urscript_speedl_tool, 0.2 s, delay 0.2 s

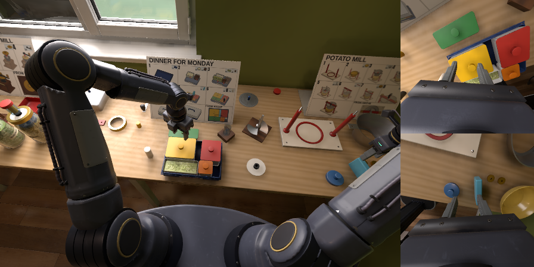R 634 647 319, 0 100 0, 98 0 20, 46. L -84 680 437, 0 100 -1, 82 0 -57, 48. Base. Head 5 57. Camera 799, 0 84 54, 100 0 0

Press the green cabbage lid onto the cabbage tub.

speedl(in_tool([0.000, 0.000, 0.000, 0.00, 0.00, 0.00]), a=5) # right
rq_move(149) # right
speedl(in_tool([0.103, -0.070, 0.070, 0.01, 0.00, 0.02]), a=5) # left
rq_move(143) # left
set_base([0.000, 0.000, 0.00])
set_head([0.00, 0.00])
